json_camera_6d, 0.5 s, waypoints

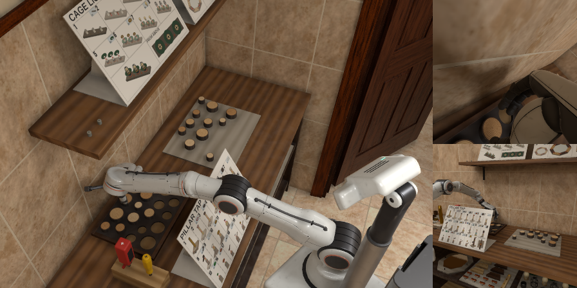R -362 190 1783, 0 65 76, -7 -76 64, 56, tips 21 26 177, 34 104 179, 9 104 178, -14 59 81, -31 58 74. Base. Camera 1523, 1 -67 -74
{"arm": {"position": [-0.362, 0.190, 1.783], "rotation": [-0.997, 0.054, -0.051, -0.074, -0.761, 0.644], "gripper": 0.056, "thumb": [0.021, 0.026, 0.177], "index": [0.034, 0.104, 0.179], "middle": [0.009, 0.104, 0.178], "ring": [-0.014, 0.059, 0.081], "little": [-0.031, 0.058, 0.074]}, "base": [0.000, 0.000, 0.000]}

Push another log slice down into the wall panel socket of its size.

{"arm": {"position": [-0.279, 0.103, 1.840], "rotation": [-0.951, 0.229, -0.207, -0.308, -0.727, 0.613], "gripper": 0.055, "thumb": [0.021, 0.028, 0.177], "index": [0.034, 0.106, 0.179], "middle": [0.009, 0.104, 0.178], "ring": [-0.014, 0.057, 0.091], "little": [-0.030, 0.054, 0.082]}, "base": [0.000, 0.000, 0.000]}
